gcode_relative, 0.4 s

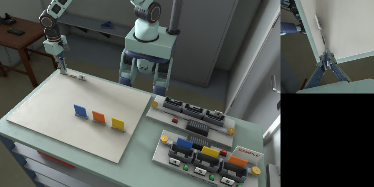R 358 -359 924, -1 0 -100, 100 -4 -1, 3. Base. Camera 1070 284 1616, -69 -20 -70, -32 95 5

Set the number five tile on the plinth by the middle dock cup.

G91 G1 X0.8 Y23.2 Z53.7 A0.0 B0.0 C0.0 S0.0
